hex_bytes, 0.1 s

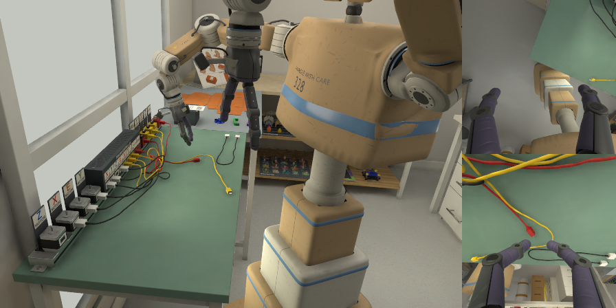R -134 501 1207, 33 94 -2, 7 -1 100, 26, tips 0 -22 146, 0 21 147. L 25 220 602, 0 100 0, -37 0 93, 126, tips 0 75 146, 0 -74 147. Base. Camera 583, 2 42 91, 100 -5 0

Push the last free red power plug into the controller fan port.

7D97AE84B77D81F66ECB2800800800800800800800800800800800800000800800800800800800800800800
